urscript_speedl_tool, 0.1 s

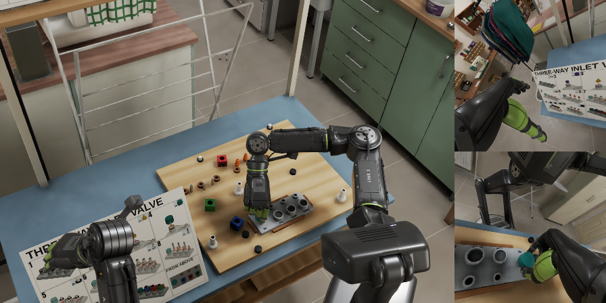R 143 1215 877, 2 100 -3, 3 -3 -100, 18, tips 14 21 124, 16 63 125, 6 45 63, -10 41 57, -22 41 51. L -259 916 521, 0 100 0, 91 0 -42, 96, tips 15 12 123, 21 -106 124, 4 -106 125, -13 -107 122, -28 -104 102. Base. Camera 1287, 3 73 68, 100 -3 0

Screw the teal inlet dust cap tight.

speedl(in_tool([-0.005, 0.000, -0.002, 0.02, -0.01, 1.64]), a=5) # right
rq_move(246) # right
set_thumb([0.000, 0.000, 0.000]) # right
set_index([0.000, 0.000, 0.000]) # right
set_middle([0.000, 0.000, 0.000]) # right
set_ring([-0.009, 0.007, -0.008]) # right
set_little([0.000, 0.000, 0.000]) # right
speedl(in_tool([0.000, 0.000, 0.000, 0.00, 0.00, 0.00]), a=5) # left
rq_move(0) # left
set_thumb([0.000, 0.000, 0.000]) # left
set_index([0.000, 0.000, 0.000]) # left
set_middle([0.000, 0.000, 0.000]) # left
set_ring([0.000, 0.000, 0.000]) # left
set_little([0.000, 0.000, 0.000]) # left
set_base([0.000, 0.000, 0.00])
